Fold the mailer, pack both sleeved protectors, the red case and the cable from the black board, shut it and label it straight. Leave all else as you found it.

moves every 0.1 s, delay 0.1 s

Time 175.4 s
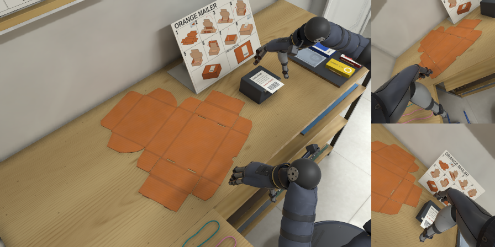C549 R574693483500600500422500563096t515488623i521606624m504606625r487607622l472604602e656685496 L550713377500600500578500437096t515512623i521394624m504394625r488393622l472396602e565718301

hold
R500498500 L500498500
R500494500e500495500 L500494500e500495500
R500489500e500489500 L500489500e501489499
R501484500e501484500 L501484500e501484499
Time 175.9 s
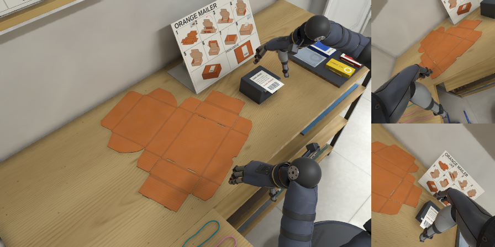C549 R573691483500600500422500563096t515488623i521606624m504606625r487607622l472604602e656684496 L550712377500600500578500437096t515512623i521394624m504394625r488393622l472396602e564717302

R501480500e500480500 L501480500e500480500
R500475500e499476500 L500475500e498477501
R500473500e499475499 L500473500e497475503
R500475500e499476500 L500474500e498476502
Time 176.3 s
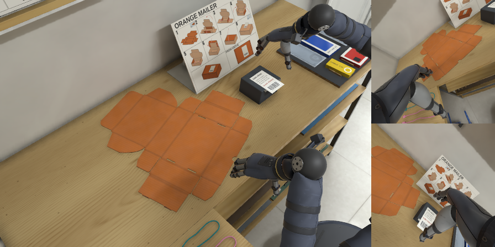C549 R573681483500600500422500563096t515488623i521606624m504606625r487607622l472604602e656675496 L550702377500600500578500437096t515512623i521394624m504394625r488393622l472396602e564708302

R500478500e500478500 L500478500e500478500
R500479500e500479500 L500479500e500479499
R501479500e500479500 L500479500e500479500
R501478500e500479500 L501479500e500479500
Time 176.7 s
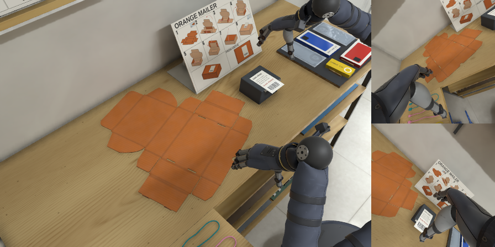C549 R573671483500600500422500563096t515488623i521606624m504606625r487607622l472604602e656665496 L550692377500600500578500437096t515512623i521394624m504394625r488393622l472396602e564698302

R500480500e500480500 L501480500e501480500
R500480500e500480500 L500480500e501480499
R500480500e500479500 L500479500e500479499
R500479500e500479500 L500479500e500479500
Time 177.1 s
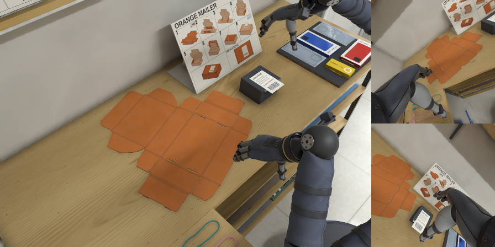C549 R574662483500600500422500563096t515488623i521606624m504606625r487607622l472604602e656656496 L550683377500600500578500437096t515512623i521394624m504394625r488393622l472396602e564689302

R500478500e500478500 L500478500e500479500
R500478500e500478500 L500478500e500478500
R501479500e500479500 L500479500e500479500
R501480500e501480500 L501480500e500480500
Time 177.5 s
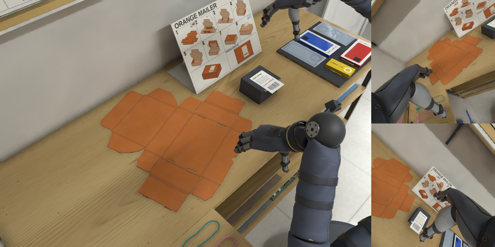C549 R573652483500600500422500563096t515488623i521606624m504606625r487607622l472604602e656646496 L550673377500600500578500437096t515512623i521394624m504394625r488393622l472396602e564679302

R500480500e500480500 L501480500e500480500
R500480500e500480500 L500481500e500480500
R500483500e500482500 L500483500e501482499
R500488500e502486501 L500488500e504485497
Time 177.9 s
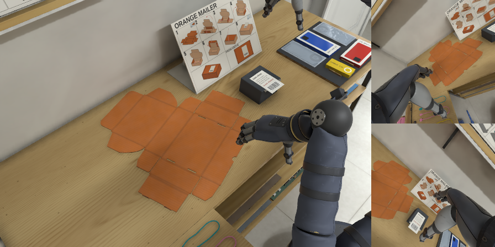C549 R574644483500600500422500563096t515488623i521606624m504606625r487607622l472604602e656638496 L550665377500600500578500437096t515512623i521394624m504394625r488393622l472396602e564670302

R500494500 L500493500e503491498
hold
L500500500
hold
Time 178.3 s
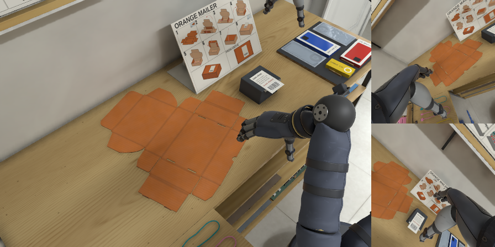C549 R574642483500600500422500563096t515488623i521606624m504606625r487607622l472604602e656634496 L550662377500600500578500437096t515512623i521394624m504394625r488393622l472396602e565666301

hold
hold
B504500505
B514500519
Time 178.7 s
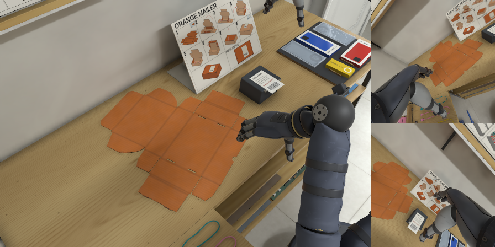C549 R573642482500600500422500563096t515488623i521606624m504606625r487607622l472604602e656634496 L550662377500600500578500437096t515512623i521394624m504394625r488393622l472396602e565666301

B527501537
R494502501 L495502501 B538502551
B542502556
B539502552
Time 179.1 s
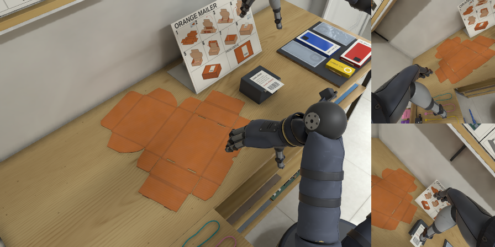C549 R551641477500600500415500553096t515488623i521606624m504606625r487607622l472604602e635634500 L540662369500600500585500447096t515512623i521394624m504394625r488393622l472396602e564666296

B530501540
B517500522
hold
R508497501 L507496501
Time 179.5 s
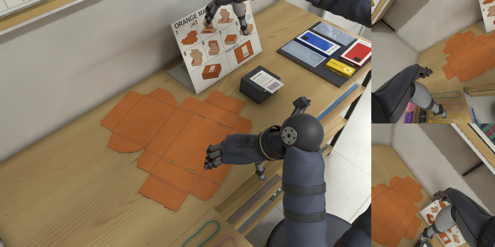C549 R530642469501600500410501544096t515488623i521606624m504606625r487607622l472604602e609634501 L531663362501600500590499456096t515512623i521394624m504394625r488393622l472396602e563666291

hold
hold
L496502500
hold
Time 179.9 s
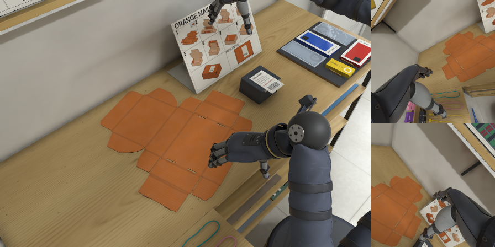C549 R532642470500600500410500544096t515488623i521606624m504606625r487607622l472604602e610634501 L532662362500600500590500456096t515512623i521394624m504394625r488393622l472396602e563666291

hold
hold
hold
hold
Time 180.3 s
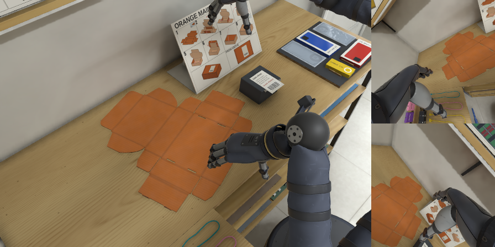C549 R532641470500600500410500544096t515488623i521606624m504606625r487607622l472604602e609634501 L532662362500600500590500456096t515512623i521394624m504394625r488393622l472396602e563666291

R497502500
R493505501500498501500
R487512503499495503500e499512498
R479520506499493505500e500522497
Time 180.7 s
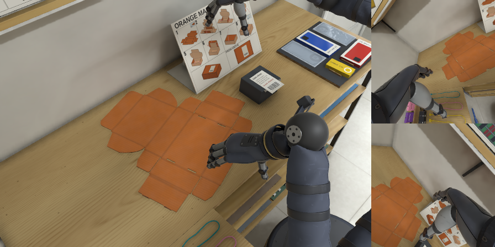C549 R529643470499600500409499542096t515488623i521606624m504606625r487607622l472604602e609634501 L532662362500600500590500456096t515512623i521394624m504394625r488393622l472396602e563666291

R470530509500491507500e500531494
R465539513501490508500e503537493
R464548517503489509500e505541491
R466556521506489511500e507545489
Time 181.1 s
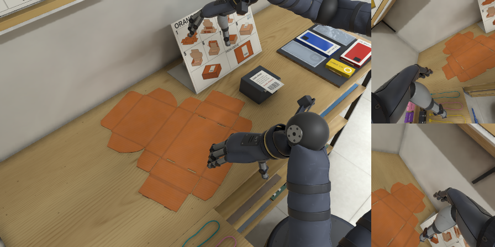C549 R516657474489599499405490529096t515488623i521606624m504606625r487607622l472604602e609646499 L532662362500600500590500456096t515512623i521394624m504394625r488393622l472396602e563666291

R471563524509489511500e511548487
R478568526511490510500e514548485
R486571526513491509500e517545484
R494571523515492507500e519541484
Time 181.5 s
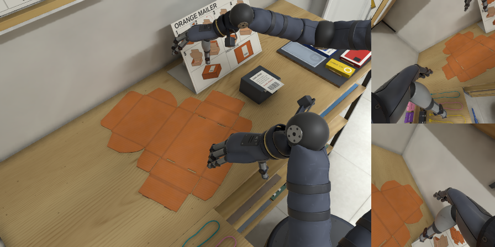C549 R503685485475596510404474511096t515488623i521606624m504606625r487607622l472604602e613666493 L532662362500600500590500456096t515512623i521394624m504394625r488393622l472396602e563666291

R500566519515493506500e519536484
R505558515514494504500e517530485
R508547511512495503500e515523488
R507533507508496502500e511516491
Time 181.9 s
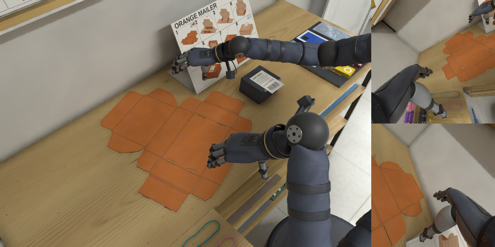C549 R503712494467591526406467495096t515488623i521606624m504606625r487607622l472604602e621681486 L532662362500600500590500456096t515512623i521394624m504394625r488393622l472396602e563666291

R504518503505498501500
R502506501
hold
R500500500
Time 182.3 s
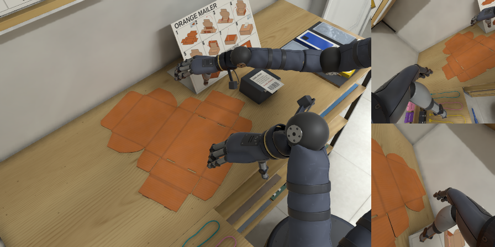C549 R505719495464588531407466490096t515488623i521606624m504606625r487607622l472604602e624686484 L532662362500600500590500456096t515512623i521394624m504394625r488393622l472396602e563666291

hold
Rt500505501i500496501m500495500r500495500l500497502 L497503503t500496501i500504501m500505500r500505500l500503502
R500501500 L484513511501501502500e502497495
R500502501t500505501i500494501m500495500r500495500l500497502 L472523520503502504500i500506501m500505500r500505500l500503502e503502498
R499503501t500505500i500494500m500495500r500495500l500496502 L467528523503502505500t500494500i500506500m500505500r500505500l500504502
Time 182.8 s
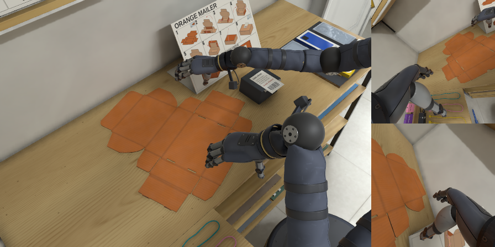C549 R505719495464588531407466490096t515492624i521602625m504603625r488603622l472602604e624686484 L529664364499600501589501455096t515509624i521398625m504398625r488397622l472398604e563666290

R499503502m500495500r500495500 L466528524503503505500t500496500i500503500m500501500r500505500l500504502
R500502502t500510501i500497500m500498500l500497501 L465528525503503505500t500489502i500504501m500503500
R500502502t500502500l500499500 L466528525504502506500t500498500i500501500m500501500e502523522
R500502501t500499500i500501500m500499500l500499500 L466528524504502506500t500490501i500506500m500504500e503523522
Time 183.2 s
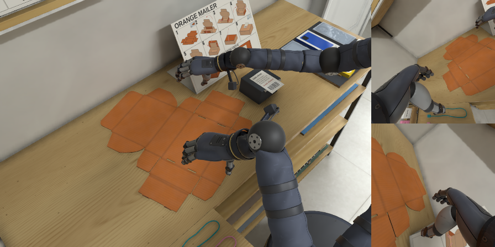C549 R505720496464588531407466490084t515498624i521596625m504597625r488597622l472598606e624686484 L514677375493600505587508452086t515503625i521403626m504401625r488403622l472402606e563672296

R500502501i500501500 L466528524504502505500t500483500i500509500m500505500
R500502501 L466528524503502505500t500504499i500498499m500501500
R500503501 L466528524503503506500
R500503501 L466528524503503506500
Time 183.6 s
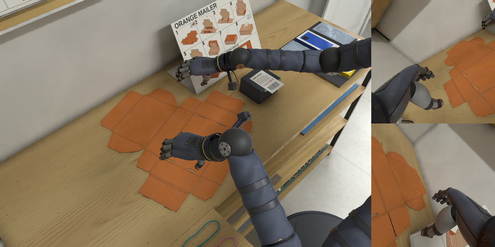C549 R505721496464588531407466490084t515497624i521597625m504597625r488597622l472597606e624686484 L499689385486599510585517450067t515490625i521410626m504406625r488403622l472403606e563680305

R500502501 L466528524504502506500i500498500
R499502501 L466528524504502506500
R499502502 L466528524503502506500
R500502502 L465528524503502506500
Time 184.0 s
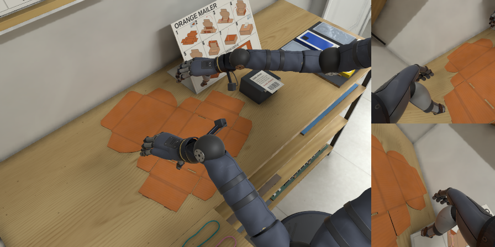C549 R504722497464588531407466490084t515497624i521597625m504597625r488597622l472597606e624686484 L484701396479597515581526447084t515503624i521404625m504404625r488403622l472403606e561684316

R500502502 L466528524504502505500
R500503501 L466528524504502505500
R500502501 L466528525503502506500
R500502501 L466528525503502506500
